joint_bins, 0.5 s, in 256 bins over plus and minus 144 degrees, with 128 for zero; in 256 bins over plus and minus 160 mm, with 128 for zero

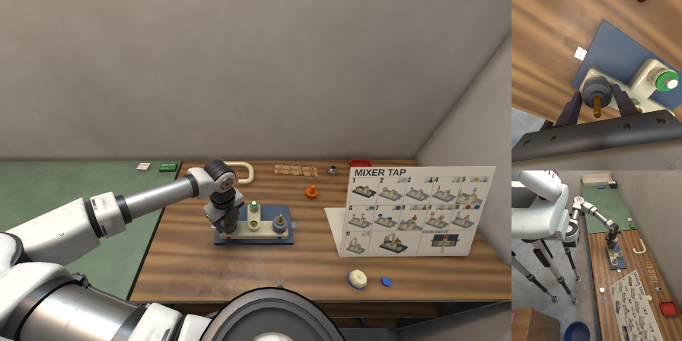R joints -93 100 99 132 89 77 88, 554 170 881, 0 1 -100, 81 -59 0, 56. Torso joints 651. Base. Head 11 45. Camera 250 16 1446, 70 14 -70, 20 -98 0

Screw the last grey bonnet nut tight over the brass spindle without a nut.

128 128 128 128 128 128 75 129 129 128 128 128 128 128
